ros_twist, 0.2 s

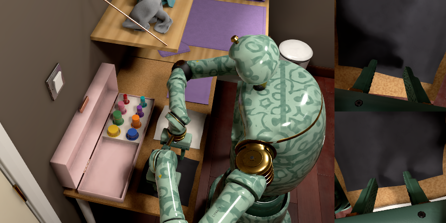R 378 93 37, -1 8 -100, 100 -4 -1, 47. L 388 247 36, 0 -6 -100, -100 6 0, 48. Base. Camera 275 775 1113, 13 -63 -76, -98 -22 2

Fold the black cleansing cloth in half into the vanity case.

right_twist: {linear: {x: 0.001, y: 0.001, z: -0.045}, angular: {x: 0.00, y: 0.00, z: 0.00}}
right_gripper: {position: 0.047}
left_twist: {linear: {x: 0.002, y: -0.004, z: -0.045}, angular: {x: 0.00, y: -0.02, z: 0.00}}
left_gripper: {position: 0.048}
cmd_vel: {linear: {x: 0.000, y: 0.000}, angular: {z: 0.00}}
